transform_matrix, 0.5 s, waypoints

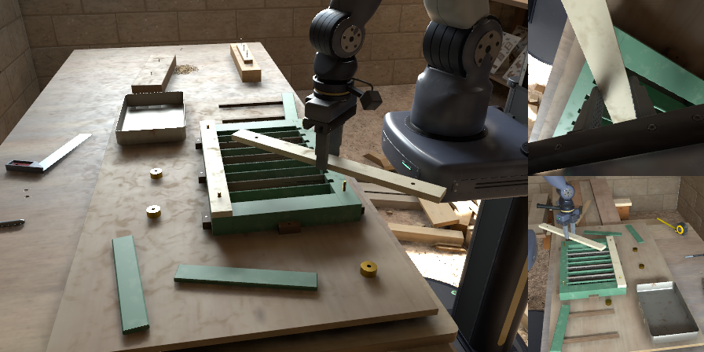R 338 97 136, 0 -1 -100, 68 73 -1, 35. Base. Camera 564 835 520, -13 -87 -48, -99 15 0
matrix: -0.731 0.682 -0.001 0.338 0.682 0.731 -0.010 0.097 -0.006 -0.009 -1.000 0.136; gripper: 0.035
base: 0.000 0.000 0.000

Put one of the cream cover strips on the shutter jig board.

matrix: -0.968 0.249 -0.005 0.361 0.249 0.968 -0.003 0.209 0.004 -0.005 -1.000 0.124; gripper: 0.000
